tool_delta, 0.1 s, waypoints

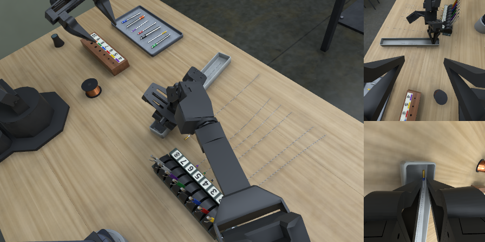R -139 613 441, -45 85 28, -74 -53 42, 7. L -251 416 582, 55 72 -42, -64 5 -77, 66. Camera 632, -11 81 58, 99 14 0

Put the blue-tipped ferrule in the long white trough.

R500500500500500499498 L500500500
